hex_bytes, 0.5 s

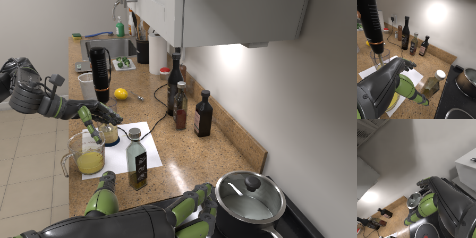R -19 229 220, 18 33 93, 98 0 -19, 96, tips 15 -12 123, 21 106 124, 4 106 125, -13 107 122, -28 104 102. L -189 432 638, 70 68 -22, -31 0 -95, 96, tips 15 11 123, 21 -104 125, 4 -105 125, -13 -105 121, -28 -104 103. Camera 624, 2 52 85, 100 -3 0

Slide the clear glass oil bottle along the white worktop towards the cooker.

done
